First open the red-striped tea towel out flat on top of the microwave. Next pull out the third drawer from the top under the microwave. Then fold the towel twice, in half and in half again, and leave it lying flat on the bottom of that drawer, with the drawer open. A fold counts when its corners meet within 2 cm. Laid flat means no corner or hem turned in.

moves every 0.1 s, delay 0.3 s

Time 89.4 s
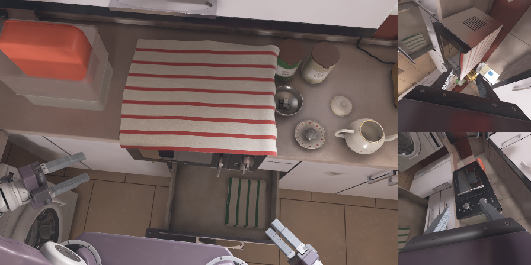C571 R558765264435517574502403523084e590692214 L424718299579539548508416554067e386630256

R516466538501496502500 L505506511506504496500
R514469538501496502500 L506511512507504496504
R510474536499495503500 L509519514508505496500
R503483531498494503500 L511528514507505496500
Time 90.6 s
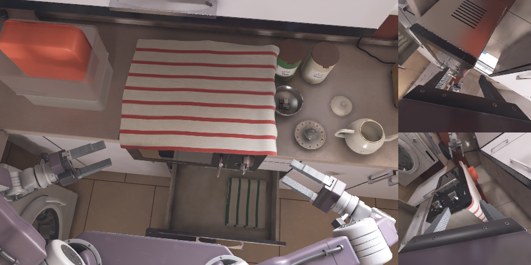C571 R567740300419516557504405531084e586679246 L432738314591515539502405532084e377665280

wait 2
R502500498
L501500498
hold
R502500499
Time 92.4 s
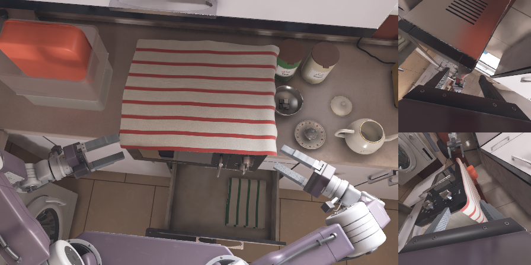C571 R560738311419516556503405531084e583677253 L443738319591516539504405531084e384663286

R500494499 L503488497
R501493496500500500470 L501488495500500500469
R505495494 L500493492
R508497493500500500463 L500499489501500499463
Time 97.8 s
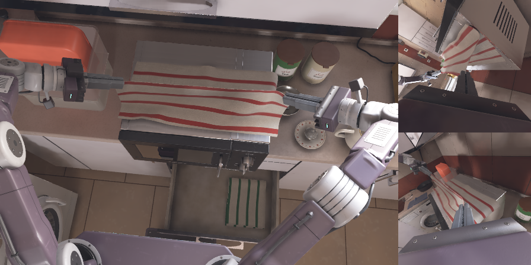C571 R560704343425549545557513581002e567658268 L448704355587547517471520594002e408644288

R507520523493516504500 L508520523489490499500
R508521524494517504500 L508521523489489499500
R508522524494517503500 L508522524490488499500
R507522523496516502500 L507522523493487499500
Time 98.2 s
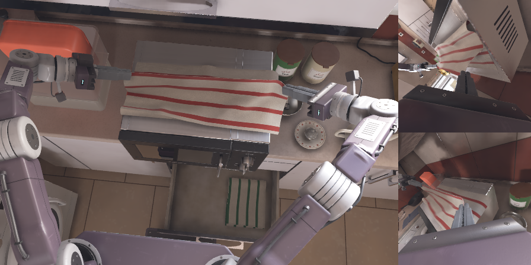C571 R563713355434552554573530561002e566663271 L451712367586548518460541582002e409656295

R506520522498514501500 L506521521495487500500
R505517516499511500500 L504517515497489500500
R505512511500508500500 L503512509499491501500
R504506504 L501506503
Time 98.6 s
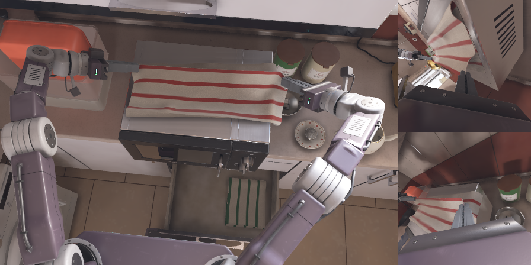C571 R565722367445554564583538540002e564667275 L455722378583550524449553568002e411669300

L500501498500498501500
hold
hold
hold
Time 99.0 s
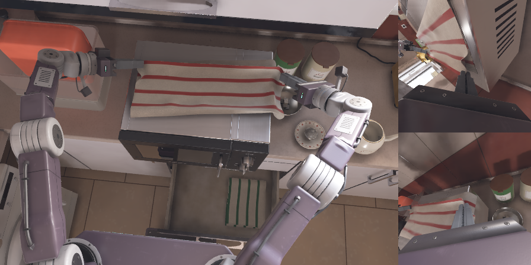C571 R567728373452554569587540530002e563671277 L456727385580551532441555560002e413672301

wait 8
L501498496503499500518
L500496497505499500526
L495493496504499500500
L490488495503499501500
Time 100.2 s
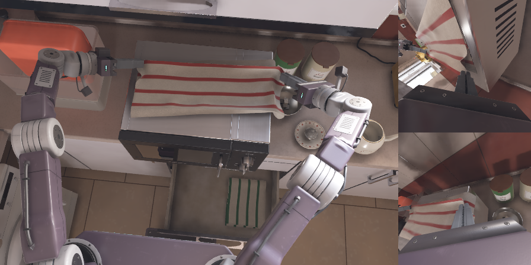C571 R567728373452554569587539530002e563671277 L456727385580551532441555559002e413673301

L483484495502499501500
L478480494502499501500
R499500497 L484479489504501504500
L496480484507504507494
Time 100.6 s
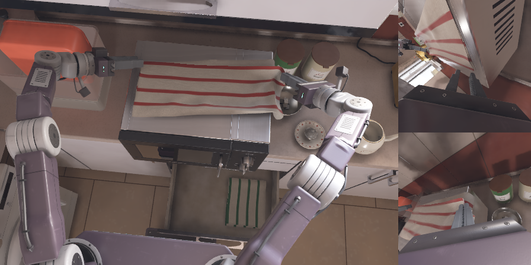C571 R567728373452554569587539529002e563670277 L454725385579550535440552561028e412668300

L510485480510507510500
L520490478512508511491
R501500497 L524492478512509511500
L524492478511509511497
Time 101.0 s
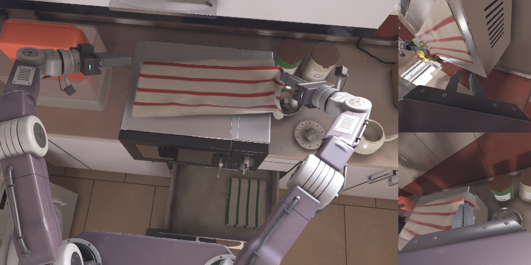C571 R567728373452554569587539530002e563670277 L447717382577552537439545565028e410659296

L525493479511510512500
L528496480510510512497
L535499481509510512500
L542502482509509513497
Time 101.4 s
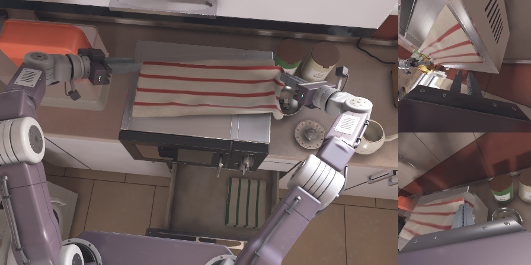C571 R567728373452554569587539530002e563670277 L455713374573557538442522578016e416644290

L547506484508509514500
L550509485507509513500
L550510486506509513500
L549510487506509513497
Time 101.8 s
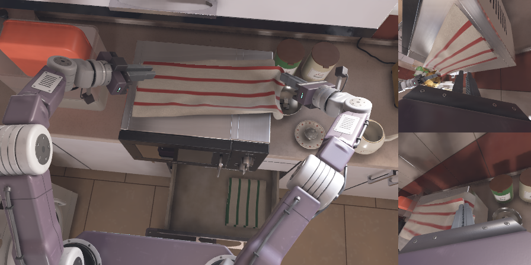C571 R567727373452554569587539530002e563670277 L469712367567565537452500588010e425636284

L547512488506509512500
L544515489505508510500
L534519493503505506500
L522523497501502503500
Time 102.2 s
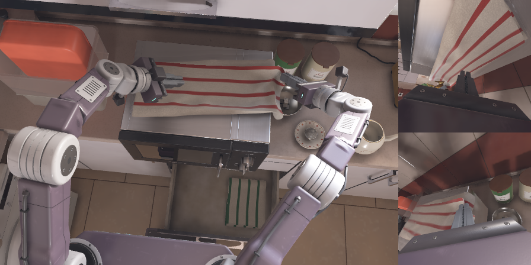C571 R567728373452554569587539530002e563670277 L490717362558574535466483592004e438635281

L514523500
L509518500
L505510499
hold
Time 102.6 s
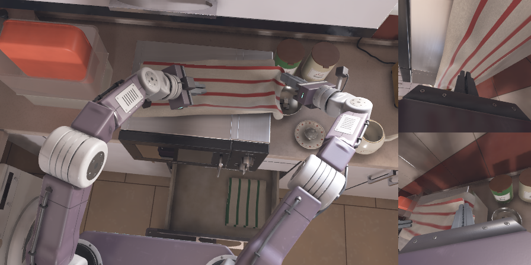C571 R567728373452554569587539530002e563670277 L505725360553578534476475594004e448640283

hold
hold
hold
L501502498
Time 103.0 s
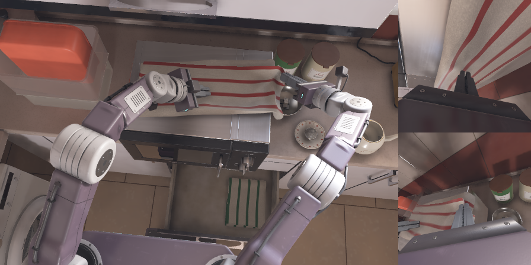C571 R567728373452554569587539530002e563670277 L507730360553578534476475594004e450643285

L501504498
L501505497
L501504497
L501504498
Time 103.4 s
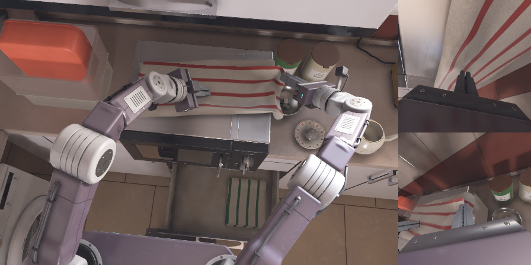C571 R567728373452554569587539530002e563670277 L507730360553578534476475594004e450643285

L501504498
L500505498
L500505497500500501500
L501500498500500501500
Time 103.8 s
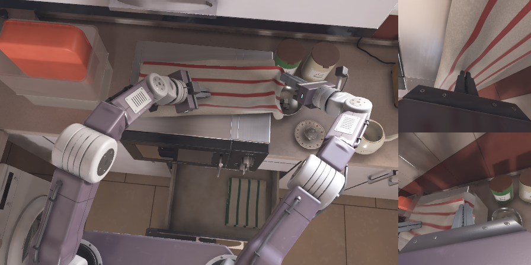C571 R567728373452554569587539530002e563670277 L507732360553578534476475594004e450644286

L501500498
hold
hold
hold
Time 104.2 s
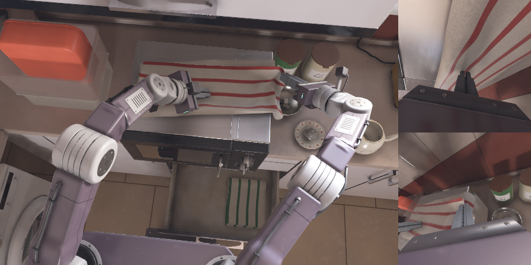C571 R567728373452554569587539530002e563670277 L507732360552578534475475594004e450645286

hold
hold
R498500497 L499501497
R496500496 L497502496
R491499494 L492502494
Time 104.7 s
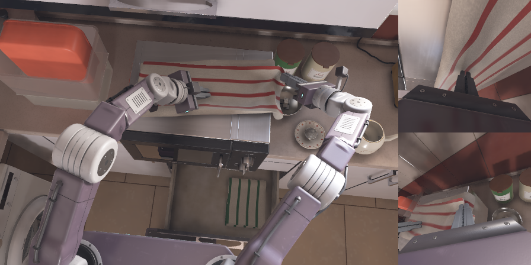C571 R567728373452554569587539530002e563670277 L507732360552578534476475594003e450645286

R487499492 L487502492
R484499492 L484502491
R483499492 L483502491
R484499492 L483502491
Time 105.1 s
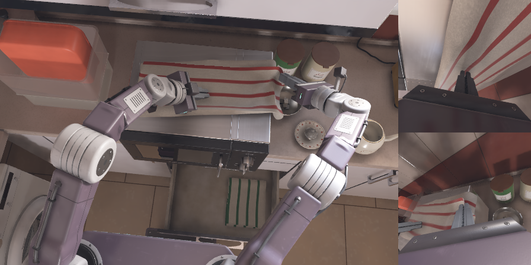C571 R566728373452554569587539530002e562667276 L506732360552578534476475594003e449643285

R485499492 L484502491
R485499492 L485502491
R485499492 L484502491
R486500493 L485502491
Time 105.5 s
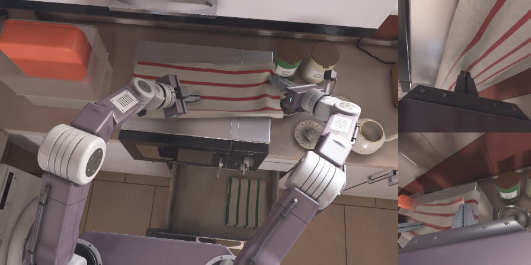C571 R558727370452554569587539529002e558659276 L499732357553578535475475594003e446640284

R488500494 L487502492
R493499495 L493502494
R498500497
hold
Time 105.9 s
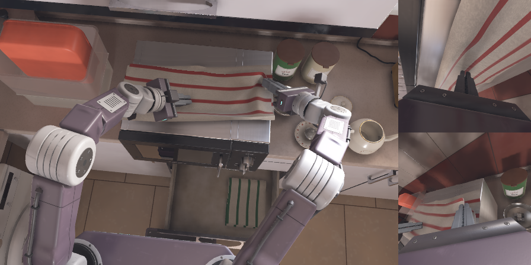C571 R553727368452554569587539529002e555653275 L493732354553578535475475594003e442637283

hold
hold
hold
hold
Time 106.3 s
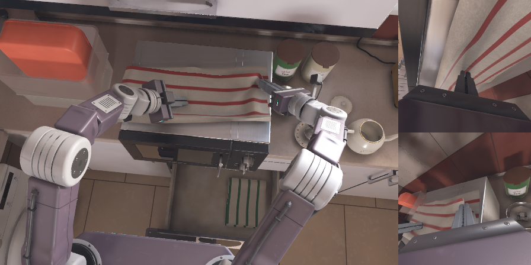C571 R550727367452554569587539530002e554652275 L490732353552578534476475594003e441636282

hold
R500493499501497499500 L499494496
R498486501502493498500 L496485495
R497481502503491498500 L494477495500501501500
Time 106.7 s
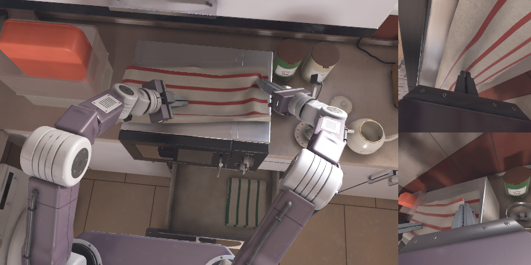C571 R550727367452554569587539530002e554652275 L490732353552578534476475594003e441636282

R497479502503490498500 L493474493501502501500
R498481503503492499500 L489476491503504502500
R498484504503494500500 L485480490504506504500
R498487506503495502500 L481483489506509506500
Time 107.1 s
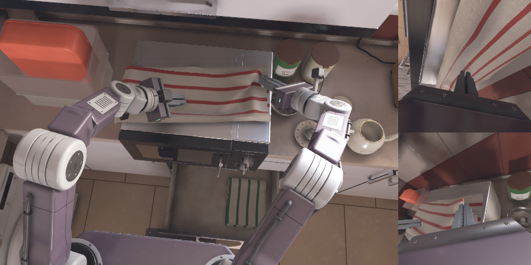C571 R549722368448554566585536538002e554653275 L488727352552578534476475594004e439633279

R499489507503497503500 L478486487507512506500
R500489507504498503500 L477487487507513507500
R500490506504498502500 L477487487507513507500
R500495505502499502500 L478488486507513507500
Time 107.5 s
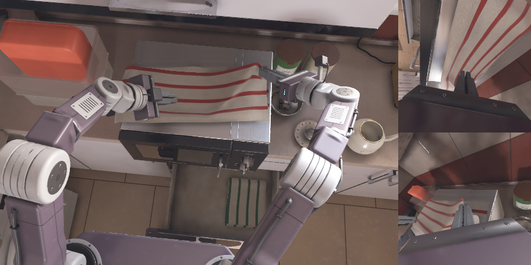C571 R548714371441552562581534548002e555657277 L481717349551579534486468594004e435627272

R501501505501501502500 L479490486507513506500
R503510505499504502500 L480492487508512506500
R505518504496506501500 L481493488508512506500
R506521503495507501500 L481494488507512506500
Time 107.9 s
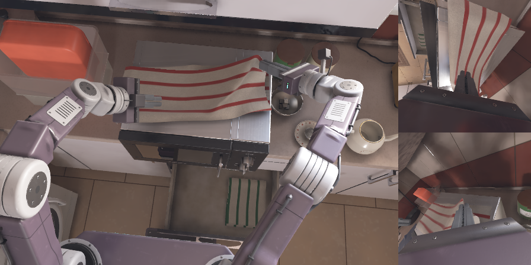C571 R547711374438548562578535551002e556662279 L472712345550580534504459591004e430622266

R506522503495507501500 L481494488507511506500
R506522503495507500500 L482494488507510505500
R506521502495507500500 L484495488507510505500
R505516500496505500500 L488496491505508504500
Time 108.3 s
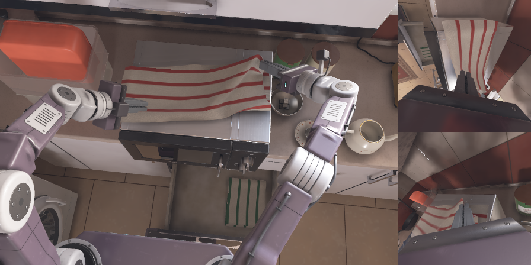C571 R549717377441549564581539544002e557666280 L462709339549580534526449582004e427619260

R503511499498504500500 L492497494503506503500
R502506499499502500500 L497498496
hold
hold
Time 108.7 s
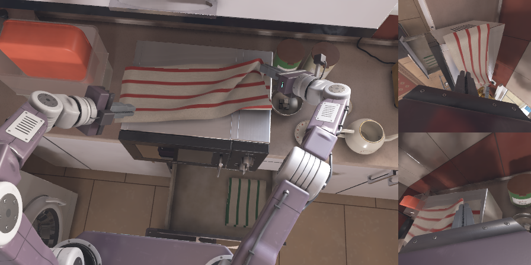C571 R551726379447553566584542534002e556670281 L455706335549580535541443572004e424617256

hold
hold
hold
hold
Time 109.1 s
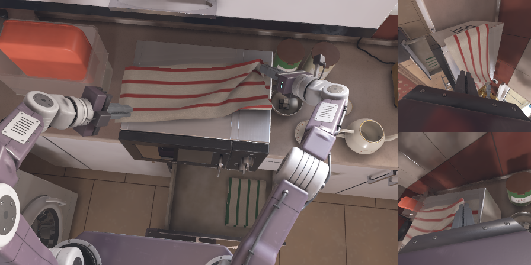C571 R552727380448554566585543532002e556671282 L453706335549580535543443570004e424617255

hold
L502503507501500501500
L501506517502499501500
L501510528502498501500
L501513536503498502500
L500516542503498502500
L500516544503497502500
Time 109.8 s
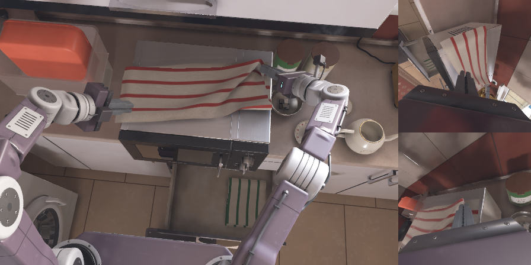C571 R552727380448554566585543532002e556671282 L453708340548580536543443570004e424618258

L500516545504497503500
L500516545504497503500
L501518541504497502500
L502520535
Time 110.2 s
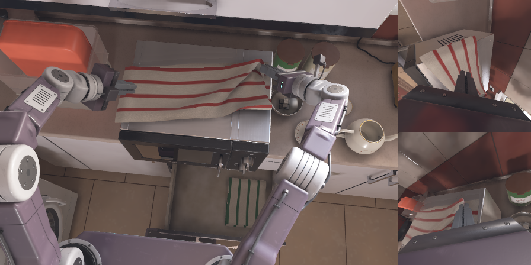C571 R552727380448554566585543532002e556671282 L453715359544580540543442569004e425626272

L502522525502499501500
L503522516
L504519510
L503515506
